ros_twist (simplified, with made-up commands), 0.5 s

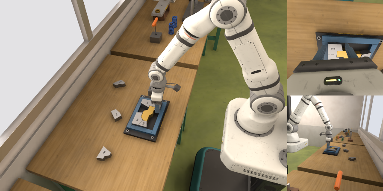R 492 9 871, 0 0 -100, -13 99 0, 65. Camera 286 664 1720, 26 -61 -75, -94 -32 -7

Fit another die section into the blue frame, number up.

twist: {linear: {x: 0.069, y: 0.139, z: 0.024}, angular: {x: 0.01, y: 0.00, z: -0.80}}
gripper: {position: 0.065}
